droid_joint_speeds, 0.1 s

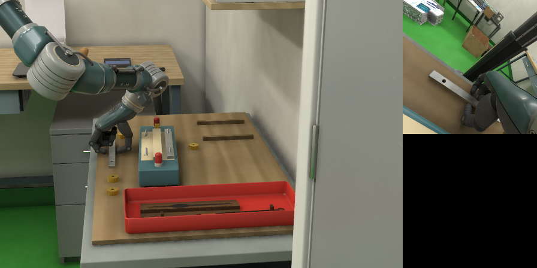R joints 42 37 -72 89 81 -102 -131, 363 -143 10, 0 0 -100, -100 -2 0, 14, tips 17 26 107, 17 67 108, 7 44 74, -10 40 66, -22 39 60. Torso joints 791. Base. Camera 415 -1785 623, 10 94 -32, 99 -11 0

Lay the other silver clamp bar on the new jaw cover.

[-0.01, 0.00, 0.00, -0.01, -0.01, 0.01, -0.01, 0.86, 0.000, 0.000, 0.000, 0.000, 0.000, 0.000, 0.000, 0.000, 0.000, 0.000, 0.000, 0.000, 0.000, 0.000, 0.000, -0.001, 0.000, 0.000, 0.00]
